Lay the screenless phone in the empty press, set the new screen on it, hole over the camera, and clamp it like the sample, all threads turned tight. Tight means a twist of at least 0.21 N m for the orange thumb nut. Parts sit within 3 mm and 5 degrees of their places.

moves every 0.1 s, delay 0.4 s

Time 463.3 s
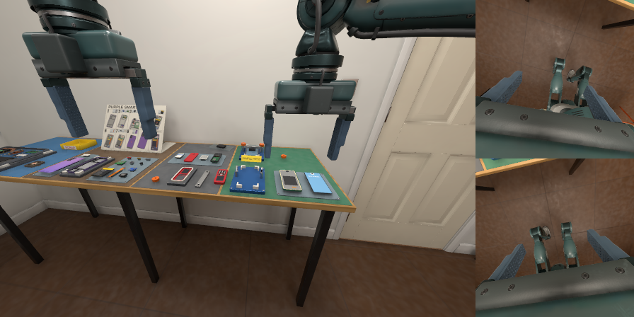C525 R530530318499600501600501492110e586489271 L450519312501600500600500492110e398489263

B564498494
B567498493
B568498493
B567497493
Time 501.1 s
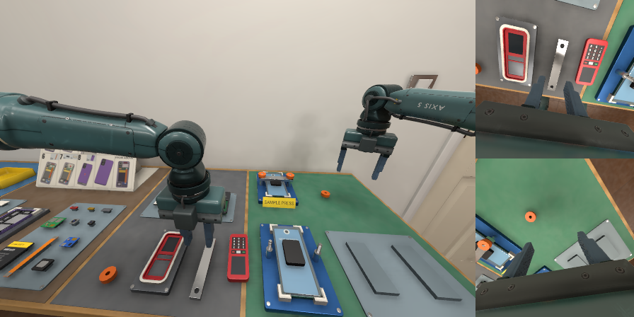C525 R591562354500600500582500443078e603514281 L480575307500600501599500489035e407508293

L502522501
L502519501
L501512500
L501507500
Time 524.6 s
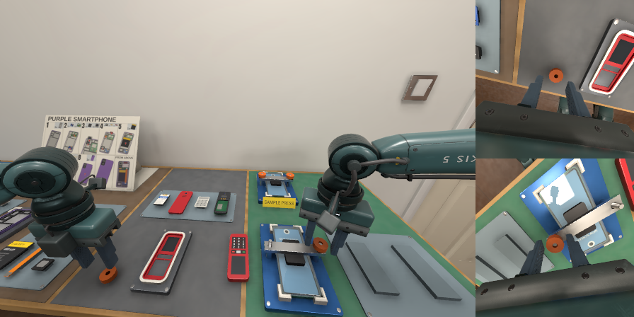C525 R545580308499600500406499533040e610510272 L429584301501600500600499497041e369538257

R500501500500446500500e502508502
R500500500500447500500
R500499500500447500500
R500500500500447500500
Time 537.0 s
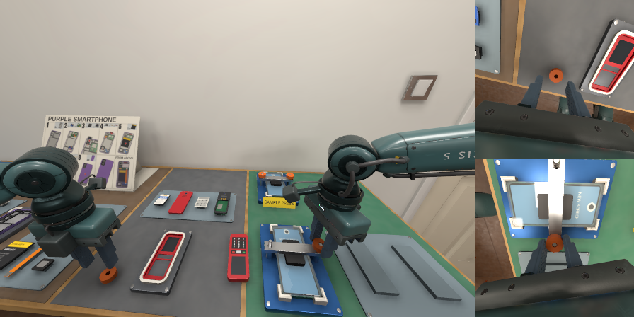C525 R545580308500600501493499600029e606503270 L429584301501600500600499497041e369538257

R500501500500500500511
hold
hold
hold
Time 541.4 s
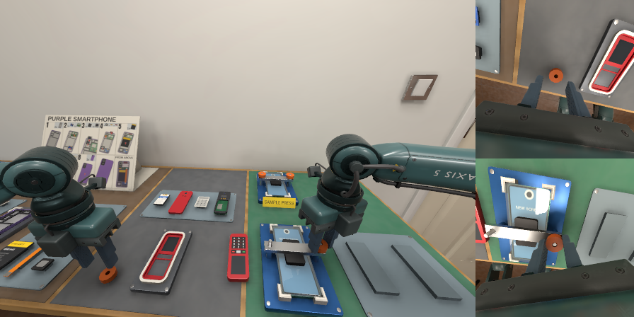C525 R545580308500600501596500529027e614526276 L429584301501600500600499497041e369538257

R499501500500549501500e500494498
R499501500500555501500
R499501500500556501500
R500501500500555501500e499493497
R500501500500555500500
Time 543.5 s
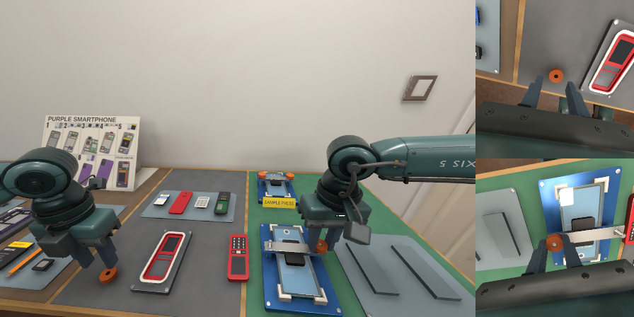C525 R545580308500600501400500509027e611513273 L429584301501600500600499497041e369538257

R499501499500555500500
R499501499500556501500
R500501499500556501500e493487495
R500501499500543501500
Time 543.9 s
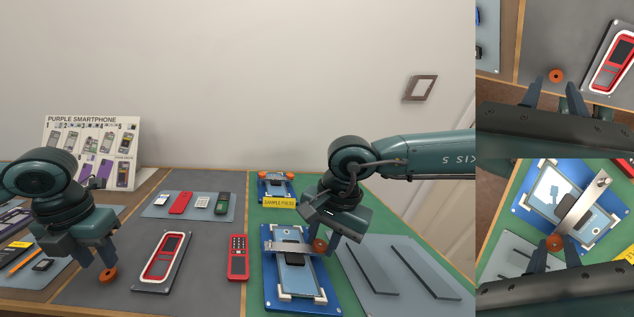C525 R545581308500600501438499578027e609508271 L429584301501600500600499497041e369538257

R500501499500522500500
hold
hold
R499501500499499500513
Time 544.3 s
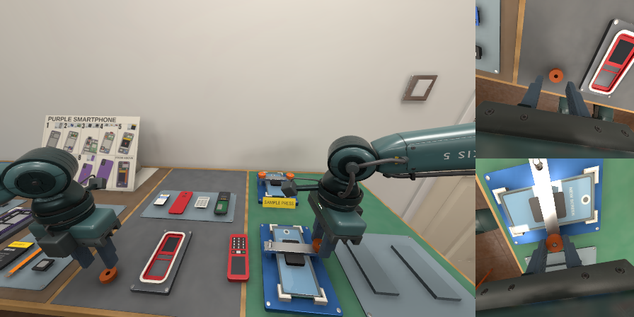C525 R545581308499600501512499599027e606503270 L429584301501600500600499497041e369538257

hold
R500500500
hold
R500500500501496500500
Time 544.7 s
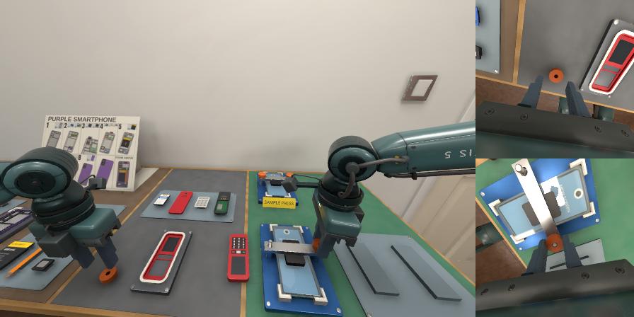C525 R545581308499600501523499597028e605502269 L429584301501600500600499497041e369538257

R500500500501477500500
R500500500500457500500
R500500500500446500500
R500500500500444500500
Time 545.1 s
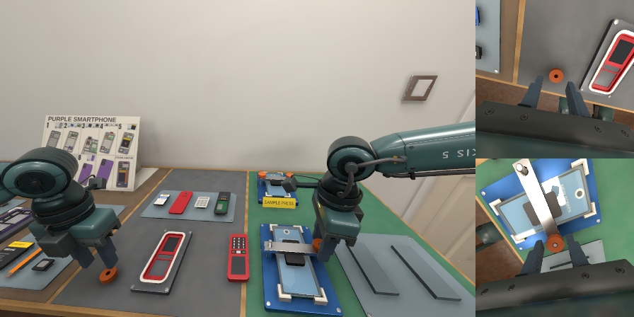C525 R545581308499600500522500597040e605502269 L429584301501600500600499497041e369538257

R500500500500444500500e504510503
R500500500500444500500
R500500500500444500500
R500500500500443500500
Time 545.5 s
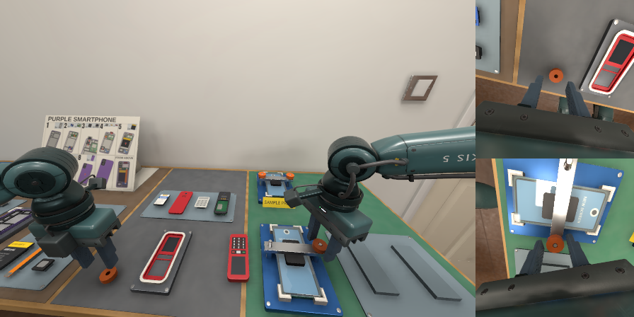C525 R545581308499600501462499592040e608506270 L429584301501600500600499497041e369538257

R500500501500443500500e504509503
R500500500501444500500
R500500500501444500500
R500500500500443500500e502508503
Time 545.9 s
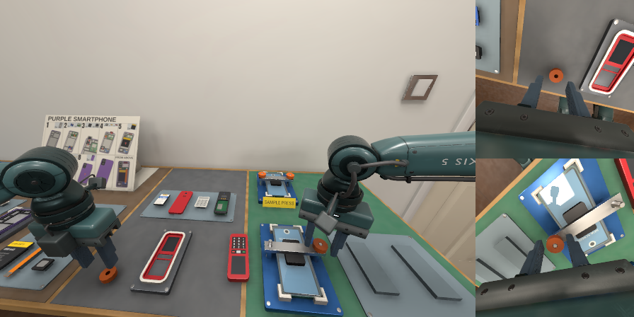C525 R545581308499600500407499536040e610510272 L429584301501600500600499497041e369538257

R500500500500443500500
R499500500500444500500
R500500500500444500500
R500500500500444500500e501507502
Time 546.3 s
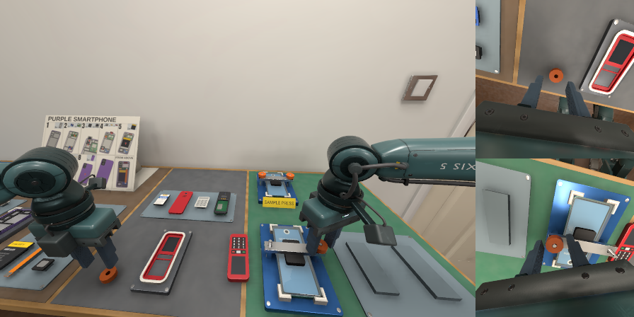C525 R545581308499600501410500456040e612515273 L429584301501600500600499497041e369538257

R500500500500443500500
R500500500500443500500
R500500500500444500500e501506502
R500500500500444500500
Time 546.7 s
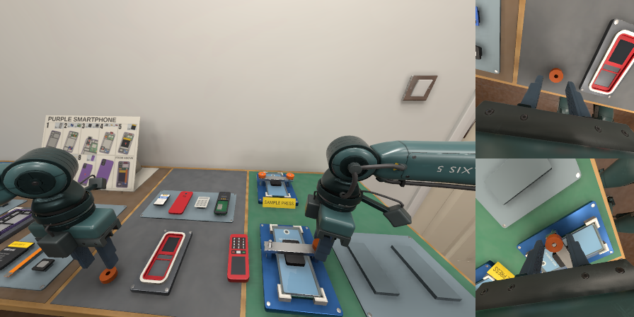C525 R545581308499600501471500404040e613519274 L429584301501600500600499497041e369538257

R499500500500444500500
R500501500500445500500e502506501
R500500500500455500500
R500499500501467500500
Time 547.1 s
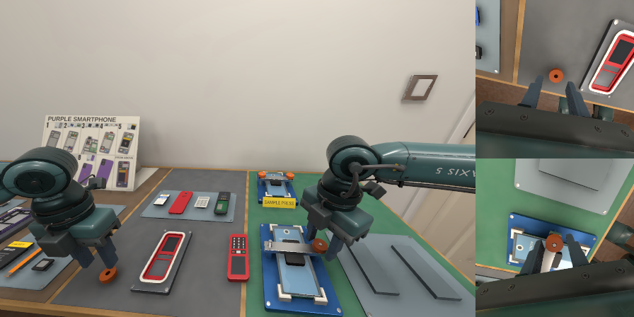C525 R545581308499600501550501413040e613522275 L429584301501600500600499497041e369538257

R500500500500482500500
hold
hold
R500500500500500500483
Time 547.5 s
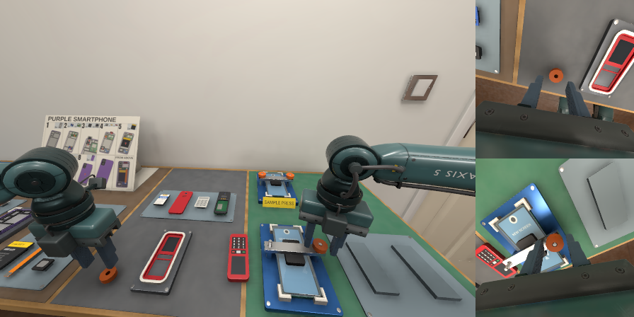C525 R545580308499600501594501467040e614524276 L429584301501600500600499497041e369538257

hold
hold
hold
hold
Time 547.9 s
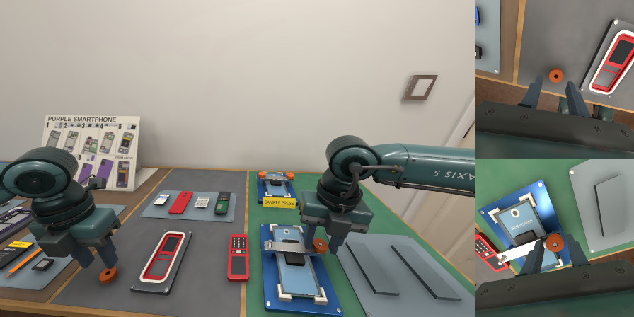C525 R545581308499600500597501477040e614525276 L429584301501600500600499497041e369538257

hold
R500500500500504500494
R500500500500523500500
R500500500500543500500e500494498
R500500500500553500500
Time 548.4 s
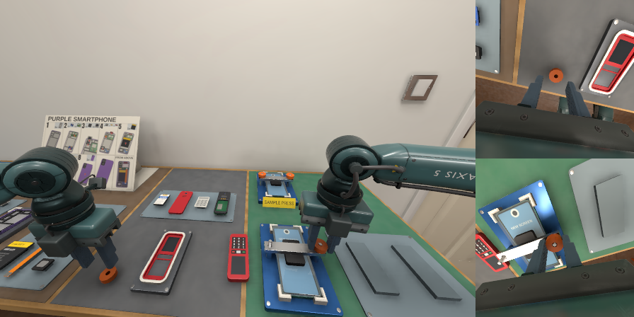C525 R545581308500600500597501477027e614525276 L429584301501600500600499497041e369538257

R500500500500555500500
R500500500500556500500e499493498
R500500500500556500500
R500500500500555500500e498490497
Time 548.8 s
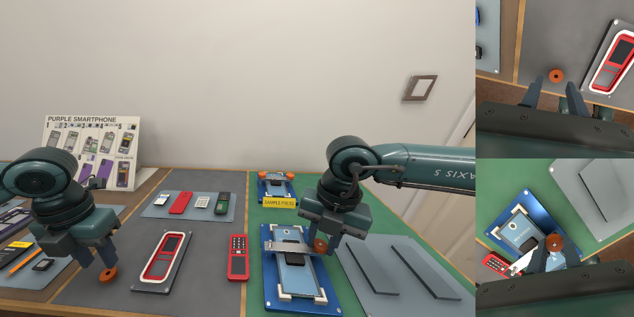C525 R545581308500600501580501440027e614524276 L429584301501600500600499497041e369538257

R500500500500555500500
R500500500500556500500
R500500499500556500500e498491497
R500500499500555500500
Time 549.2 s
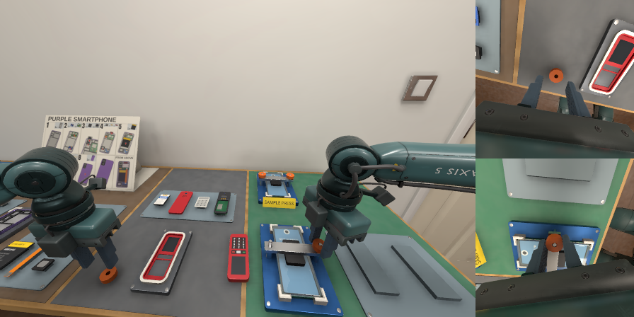C525 R545581308500600501512501401027e613521275 L429584301501600500600499497041e369538257

R500500499500555500500
R500500499500555500500e498491497
R500500499500556500500
R500500499500556500500
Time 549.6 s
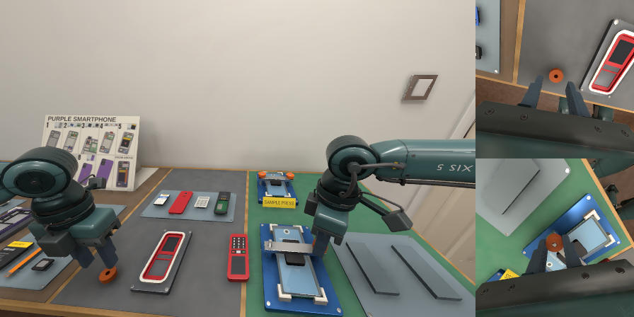C525 R545581308500600501437500423027e612517274 L429584301501600500600499497041e369538257

R500500499500555500500e497489496
R500500499500555501500
R500500499500555501500
R500500499500556500500e496488496
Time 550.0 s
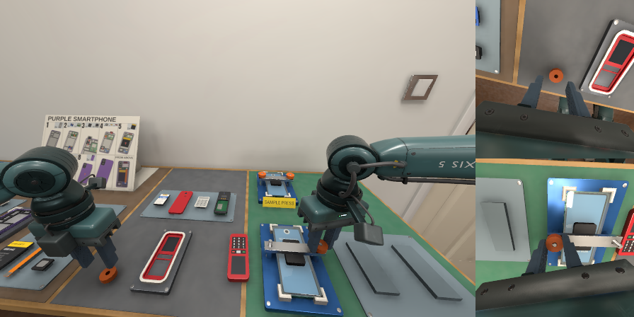C525 R545581308500600501400500492027e611514273 L429584301501600500600499497041e369538257

R500500499500556500500
R500500499500556500500
R500500500500553500500
R501500500500535500490e496491497
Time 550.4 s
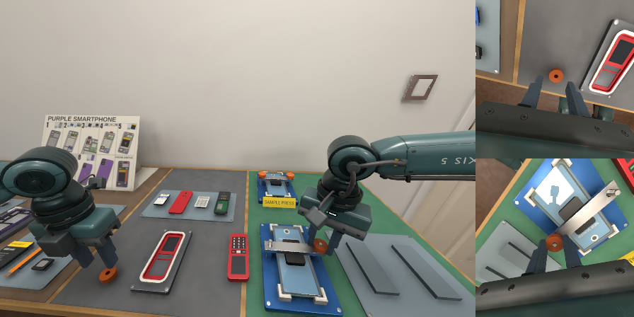C525 R545581308500600501425499566027e610510272 L429584301501600500600499497041e369538257

R500500500500514500490
hold
hold
hold
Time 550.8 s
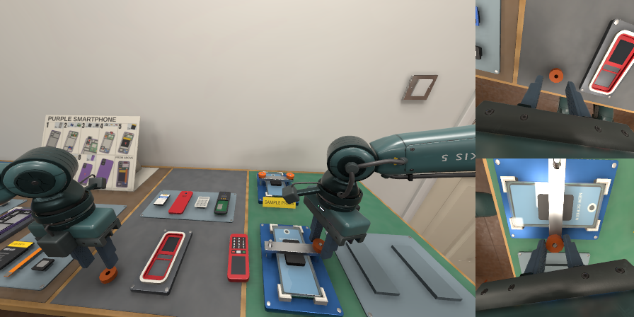C525 R545581308500600501490499599030e607505271 L429584301501600500600499497041e369538257

hold
R500500500500510501500
R500500500500518501500
R500500500500514500500
R500500500500505499504
hold
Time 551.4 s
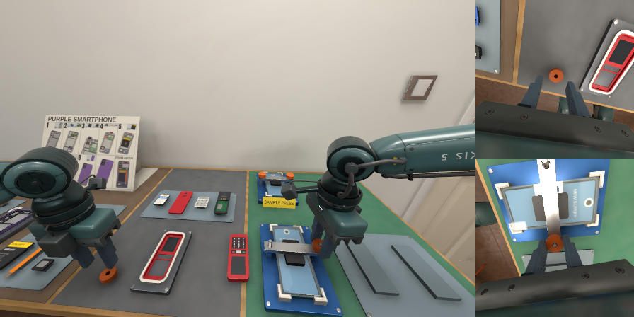C525 R545581308500600501495499600028e606504270 L429584301501600500600499497041e369538257

R500500500500501500500
hold
hold
R500500500500510500500
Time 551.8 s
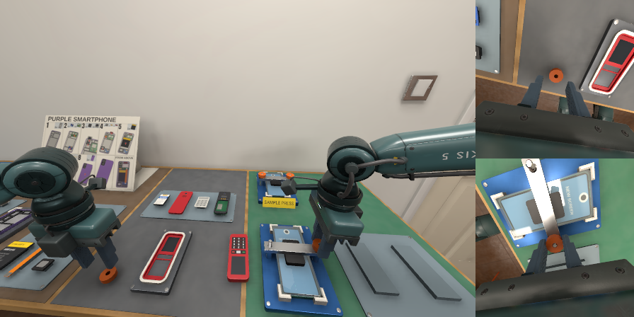C525 R545581308499600501512499599027e606503270 L429584301501600500600499497041e369538257

R500500500500519500500
R500500500500516500500
hold
hold
R500500500500501500512
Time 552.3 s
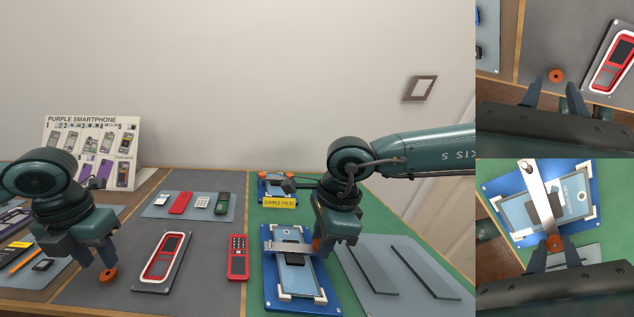C525 R545581308500600501520499598028e606503270 L429584301501600500600499497041e369538257

hold
hold
hold
R500498500
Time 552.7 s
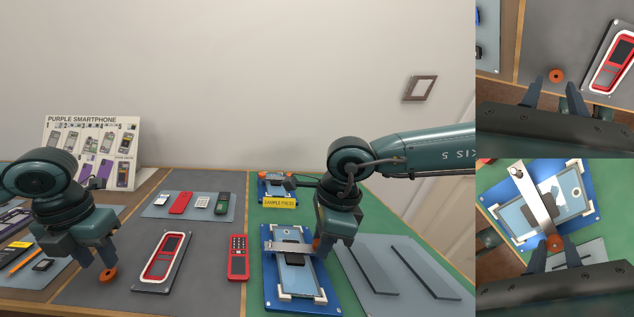C525 R545581308500600501529499596029e605502270 L429584301501600500600499497041e369538257

R502489501 L500504500500503500500
R506480503 L501508500500506500500
R517477509 L502510499500510500500
R530480517 L502510500500512501500
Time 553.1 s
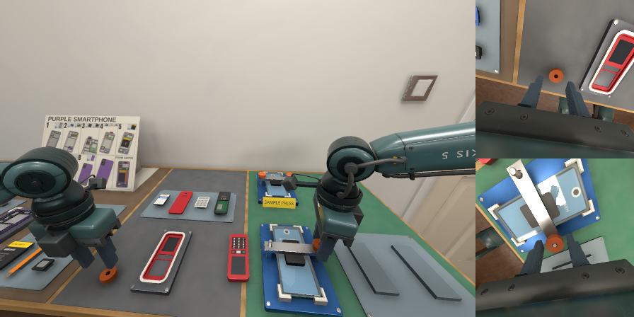C525 R545581308500600501530499595041e605502270 L429584301501600500600499497041e369538257

R540484522e515507487 L501512500500512501500
R545487525e514508489 L501513500500509500500
R547487526500499499500e514514493 L501515500500505500500
R548487527e513518498 L501516500500502500460
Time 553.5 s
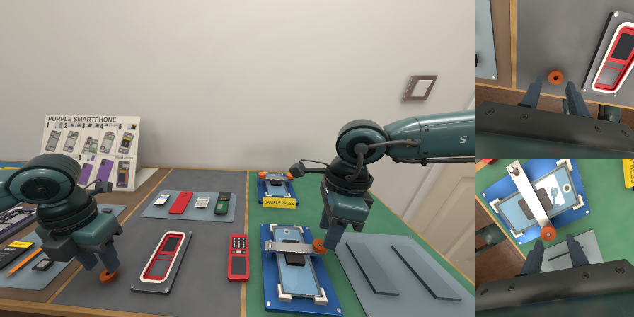C525 R550573310500600501530499595041e608502266 L429587301501600500599500487041e369538257

R547487527 L500510500
R545487525 L499504500
R537490520500500499500
R528493515
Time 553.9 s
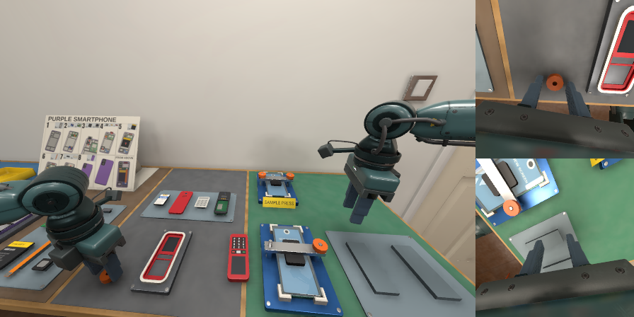C525 R569567321500600501529500596041e614506262 L430593301500600500597500476041e369539258

R515496509
R504498503500500500500
hold
R499500500 L500499500
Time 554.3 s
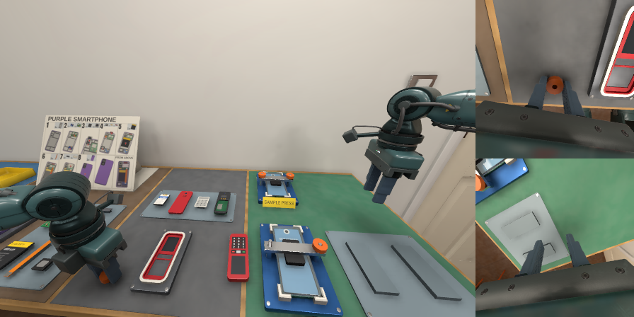C525 R587562330500600500529500596041e617510262 L429595301500600500597500476028e369540257

L500491500
L500481500
L500476500
L500478500
L500486500
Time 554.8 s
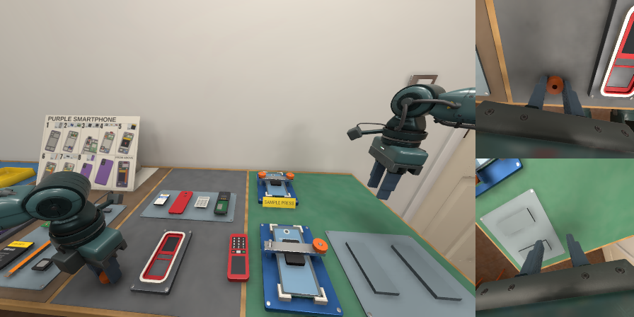C525 R589561332500600500529500596041e617510262 L429595301500600500597500476028e369540257

hold
hold
hold
hold
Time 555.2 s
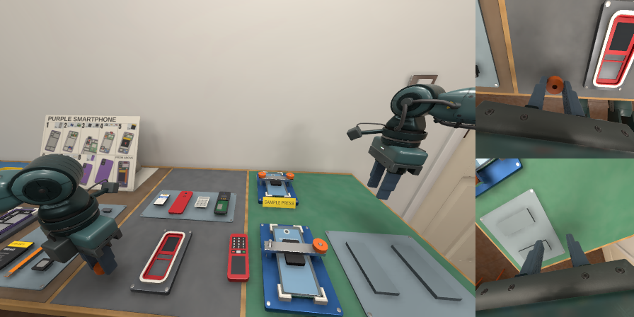C525 R589561332500600500529500596041e617510262 L430586301500600500597500476028e369538258

L501488500
L504476500500499500500e502488504
L514471502500493500500e507478513
L526475503500487500500
L538484504500483500500
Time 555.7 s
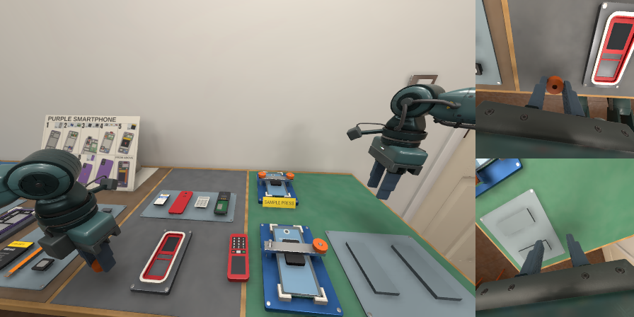C525 R589561332500600500529500596041e617510262 L430585301500600500597500476028e369538258

L546493505500481500500
L550498505500480500500
L550498505500480499500
L550497506500480499500e539472533
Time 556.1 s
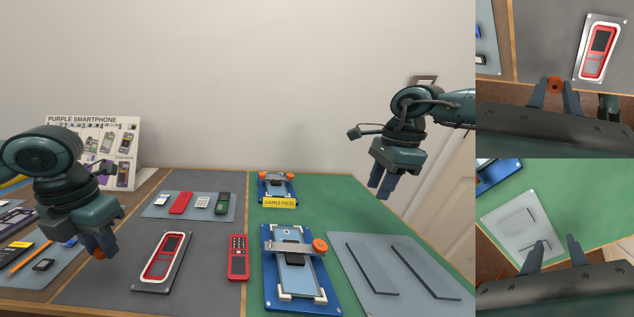C525 R589561332500600500529500596041e617510262 L435574302500600500599500485028e372530263

L550498506500480499500e542473530
L550498506501480499500e544476527
L550498506501480499500e546480524
L550497506500480499500e548483521
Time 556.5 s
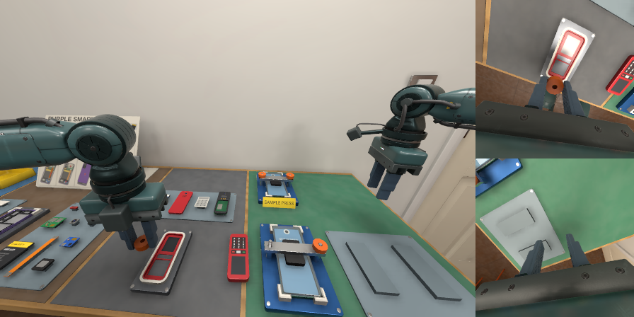C525 R589561332500600500529500596041e617510262 L455572304499600500599501513028e385518279

L550497506500481499500e549486518
L550498506500481499500e549487514
L550498505500480500500
L550497506500480500500
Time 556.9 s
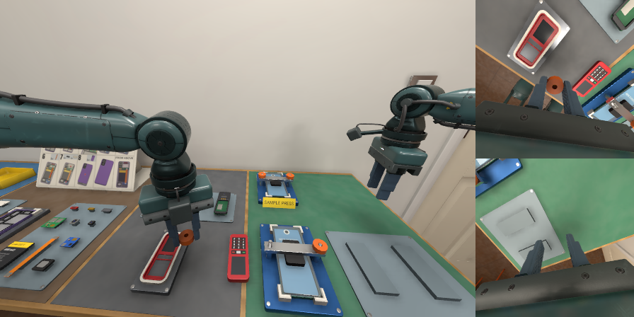C525 R589562332500600500529500596041e617510262 L477571306500600501591500541028e404507291

L548498506501481499500
L542501505501483499500
L534505504500486499500
L520511503500492500500
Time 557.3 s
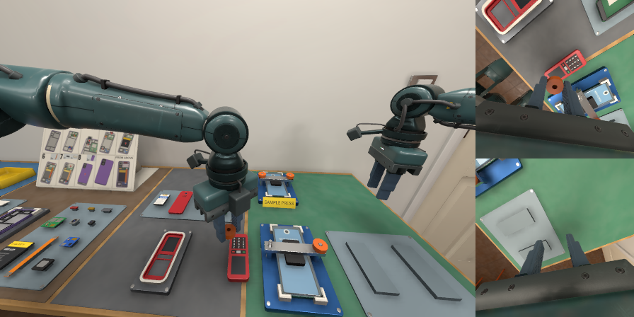C525 R589561332500600500529500596041e617510262 L498570309500600500576500566028e425501297

L508516501500497500500e510503502
L502514500
L501508500
L500504501
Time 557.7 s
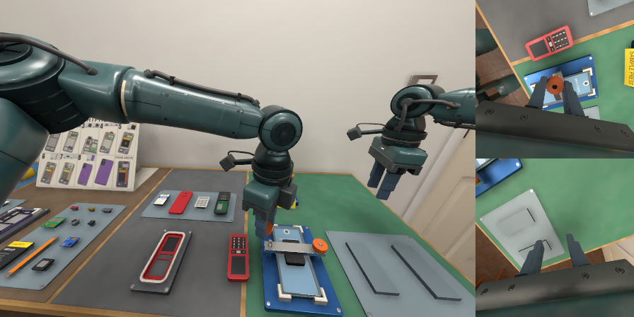C525 R589561332500600500529500596041e617510262 L516570311500600500557500582028e443501300

hold
hold
hold
L500501499
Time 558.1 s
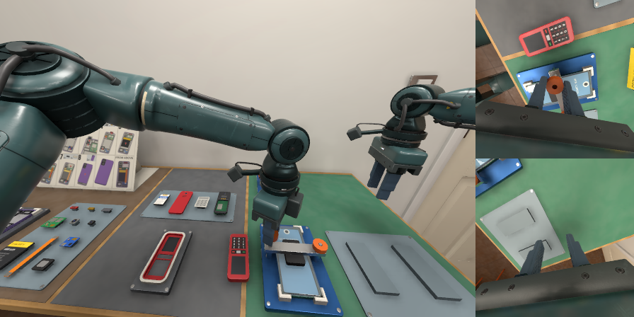C525 R589561332500600500529500596041e617510262 L518575311500600500555500584028e447502300

L500502499
L500503499
L500504499
L500505500
L500505500
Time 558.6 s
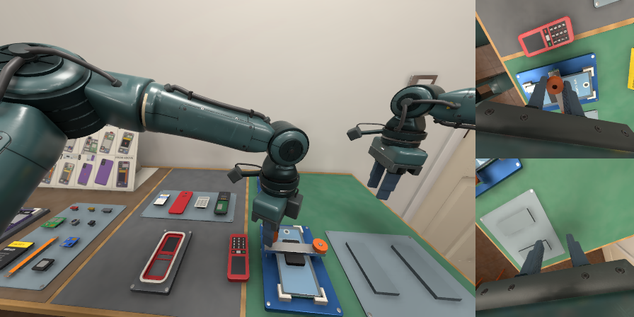C525 R589561332500600500529500596041e617510262 L518576311500600500555500584028e447502301

L500503500
hold
hold
L500503500
